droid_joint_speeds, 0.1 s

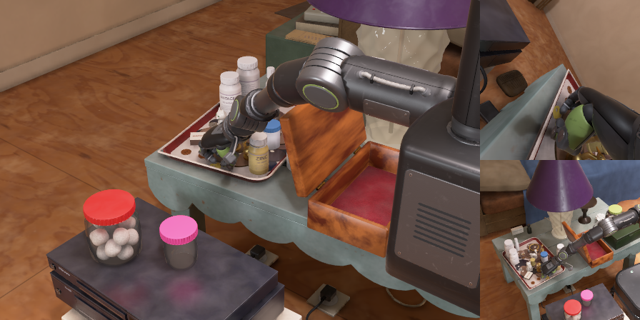R joints 101 -11 -29 61 68 -10 -57, 662 -235 424, 3 -28 -96, 100 5 2, 5, tips 19 35 96, 22 63 96, 6 49 66, -12 46 60, -26 44 55. Torso joints 386. Camera -132 650 1190, 54 -65 -54, -78 -62 -3

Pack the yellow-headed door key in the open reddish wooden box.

[0.10, 0.56, 0.66, -0.17, -0.17, -0.06, -1.08, 0.94, 0.000, 0.000, 0.000, 0.000, 0.000, 0.000, 0.000, 0.000, 0.000, 0.000, 0.000, 0.000, 0.000, 0.000, 0.000, 0.000]
